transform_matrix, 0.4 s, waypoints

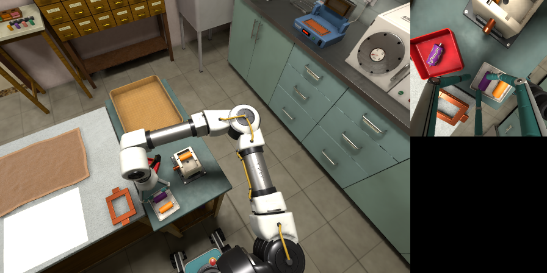R 447 55 56, 0 0 -100, -99 -13 0, 43, tips 0 -28 200, 25 14 200, -24 14 200. Camera 154 -33 895, 45 -22 -87, -44 -90 0
matrix: 0.132 -0.991 0.004 0.447 -0.991 -0.132 0.001 0.055 -0.001 -0.004 -1.000 0.056; gripper: 0.043; thumb: 0.000 -0.028 0.200; index: 0.025 0.014 0.200; middle: -0.024 0.014 0.200

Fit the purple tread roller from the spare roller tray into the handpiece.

matrix: 0.139 -0.990 -0.003 0.415 -0.990 -0.139 -0.001 0.050 0.000 0.003 -1.000 0.056
